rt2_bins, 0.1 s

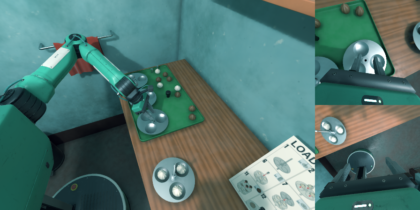R 451 -217 302, 0 0 -100, 0 -100 0, 110. L 543 306 76, 49 -18 -85, -34 -94 1, 36. Base. Camera 517 -195 706, 7 66 -74, 99 -16 -4

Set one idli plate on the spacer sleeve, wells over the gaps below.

0 128 128 128 128 128 128 0 128 128 122 128 128 128 171 128 128 128
